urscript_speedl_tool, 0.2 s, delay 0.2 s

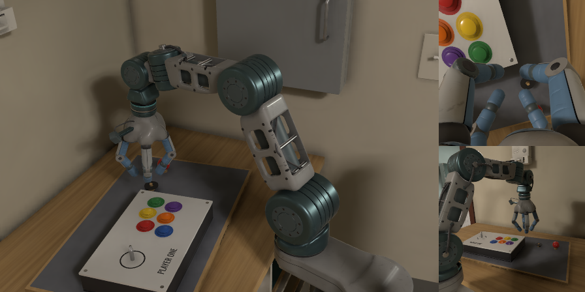R -206 697 1062, -7 100 0, -18 -1 98, 39, tips 0 -29 157, 29 0 157, 0 29 157, -29 0 158. Base. Camera 821, -2 51 86, 100 4 0

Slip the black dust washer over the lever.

speedl(in_tool([-0.002, 0.019, 0.038, 0.04, -0.11, -0.34]), a=5)
rq_move(192)
set_thumb([0.000, 0.000, 0.000])
set_index([0.000, 0.000, 0.000])
set_middle([0.000, 0.000, 0.000])
set_ring([0.000, 0.000, 0.000])
set_base([0.000, 0.000, 0.00])
